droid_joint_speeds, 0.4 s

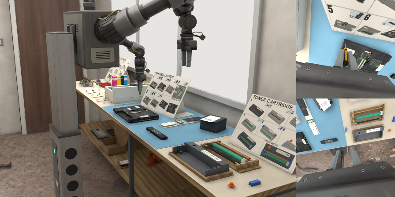R joints 128 40 -123 123 -69 20 -12, 448 -291 1242, 0 0 -100, -1 -100 0, 30. L joints 83 41 -121 66 -55 9 -58, 567 452 955, 0 0 -100, 6 -100 0, 14. Torso joints 930. Base. Camera -498 -1609 1457, 47 85 -24, 88 -48 0

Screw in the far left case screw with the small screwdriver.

[-0.01, 0.00, 0.00, 0.00, 0.01, -0.02, 0.01, 0.73, 0.06, -0.02, -0.20, 0.02, 0.15, 0.08, -2.06, 1.00, 0.006, 0.000, 0.000, 0.000]
